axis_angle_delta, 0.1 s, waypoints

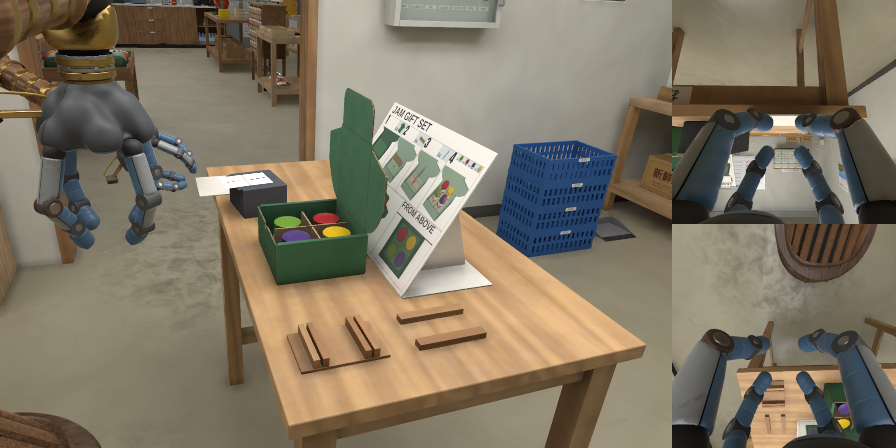R 424 -243 219, 0 0 -100, 72 70 0, 58, tips 0 -39 179, 40 0 179, 0 39 179, -39 0 179. L 528 447 44, 81 2 -58, -43 69 -58, 48, tips 0 34 179, 34 0 179, 0 -34 178, -34 0 179. Base. Camera 512 -891 505, 29 86 -42, 95 -30 4

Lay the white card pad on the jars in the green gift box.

right position: 0.0 0.1 0.0; rotation: 0.94 -0.33 0.02 0.5; gripper: 5.8; thumb: 0.0 0.0 0.0; index: 0.0 0.0 0.0; middle: 0.0 -0.1 -0.1; ring: 0.0 0.0 0.0
left position: 0.7 0.0 -3.6; rotation: 0.09 0.97 -0.21 0.5; gripper: 5.0; thumb: 0.0 0.0 0.0; index: 0.1 0.0 0.0; middle: 0.0 -0.1 0.0; ring: 0.0 0.0 0.0
base: 0.0 0.0 0.0
